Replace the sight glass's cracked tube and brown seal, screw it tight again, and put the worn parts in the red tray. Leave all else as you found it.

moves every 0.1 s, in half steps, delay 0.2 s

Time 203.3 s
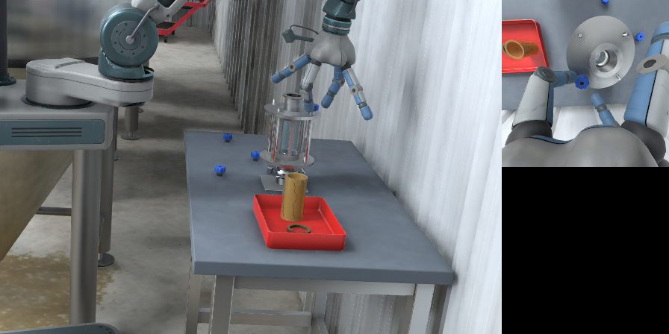C518 R545593655492599507564500577043t500467658i624500638m500529657r376500638e485509632

R460500441
R499498446t500501500
R532500466t500499500
R541502460
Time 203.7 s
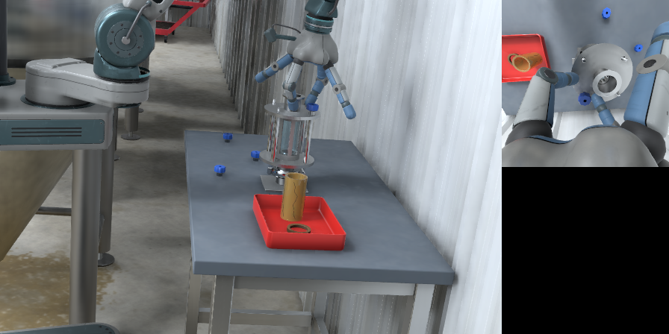C518 R538593650492599507563499578043t500471657i624500638m500534659r376500638e478505628

R543502476m500493498
R554500525m500491497
R540502559
R501502552m500499500
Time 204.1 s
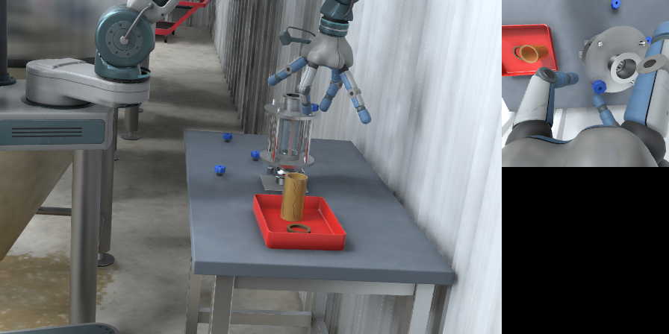C518 R548593647491599507564500577040t500470657i624500638m500530658r376500638e486510628

R468498532
R459498538m500501501
R457500524t500504499m500501500
R447500477t500505499
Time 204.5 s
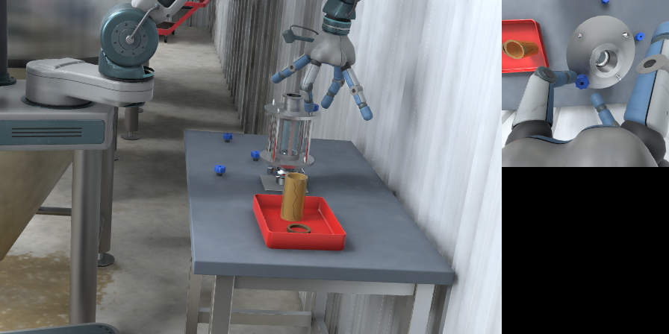C518 R545594655492599507564500577043t500467658i624500638m500529658r376500638e485509632

R458500441
R499498448t500501500
R532500468t500499500
R543502460m500496499
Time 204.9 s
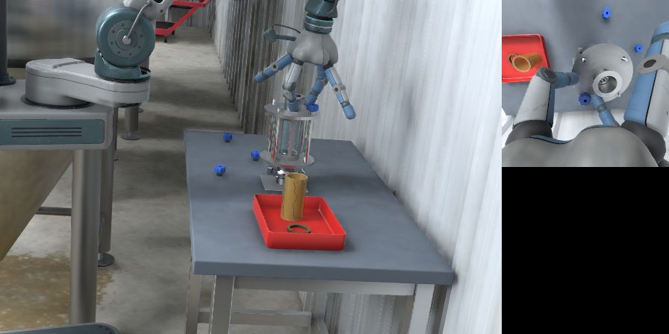C518 R538593650492599507563499578043t500471657i624500638m500533658r376500638e478505628

R543502476m500493498
R553500523m500491498
R549502554m500495499
R527502539m500499500e525520519
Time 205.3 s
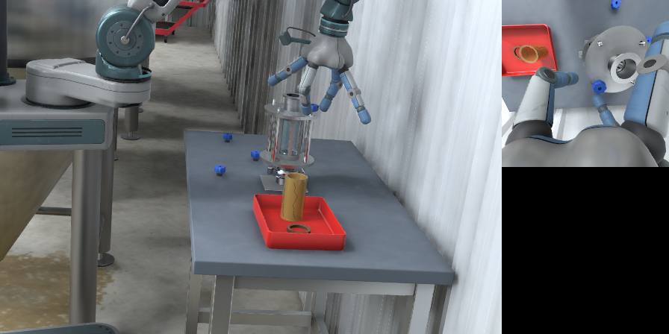C518 R548593647491599507564500577040t500470657i624500638m500530657r376500638e486510629

Rm500501500
R499498496
hold
R499500504
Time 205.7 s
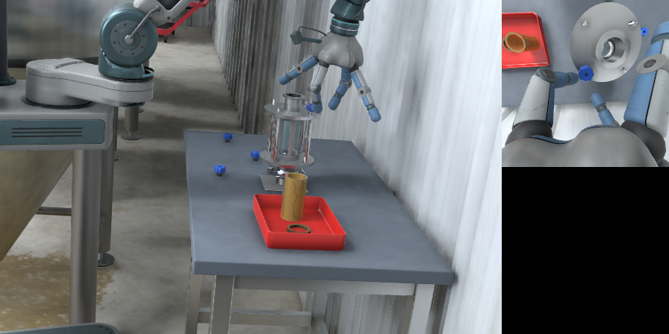C518 R551594651491599507564500577039t500470657i624500638m500529657r376500638e489512631

R481500509
R464500519
R458500532
R459500538
